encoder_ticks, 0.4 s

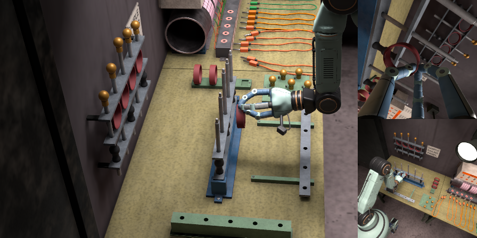R joints 7 36 141 -7 -83 0, 522 -40 211, 98 -1 -18, 18 0 98, 0, tips 0 -10 147, 6 5 144, -5 5 145. Torso joints 289. Base. Camera 385 1378 1319, 18 -76 -63, -98 -17 -8
2130,2459,3648,1970,1098,2053,0,0,-10,147,6,5,144,-5,5,145,289,0,0,2048

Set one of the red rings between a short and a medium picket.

1971,2455,3637,2128,1073,2045,0,0,3,140,-4,-2,138,7,-4,136,289,0,0,2048
